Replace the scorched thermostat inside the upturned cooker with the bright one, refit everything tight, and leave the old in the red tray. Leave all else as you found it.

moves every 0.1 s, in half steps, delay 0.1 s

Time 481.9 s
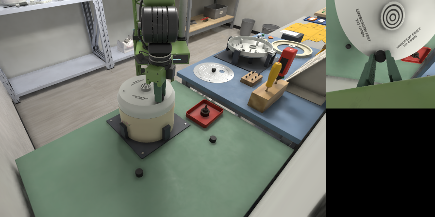C541 R498605380500600500540500591025e494471471

R500500500500512500500
hold
hold
R500500500500502500512
hold
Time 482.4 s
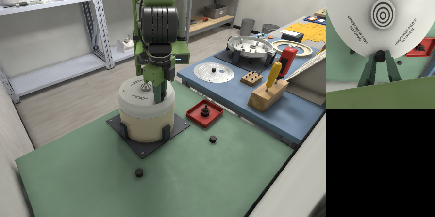C541 R498605380500600500553500585024e493471471

hold
hold
hold
hold
R497478494500496500500
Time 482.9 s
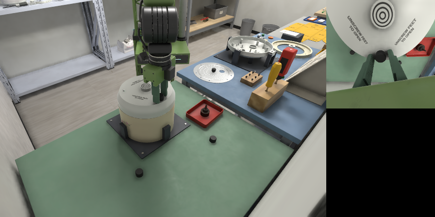C541 R498605380500600500554500584036e493471471

R492458483500486500500
R481462454500462500500
R470482422500438500500
R463496407500428500500
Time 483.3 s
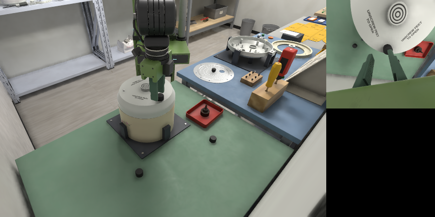C541 R496599373500600500536500593036e492471471

R461498407500426500500
R465506409500424500500
R468514415498424500500
R471522424498424500500
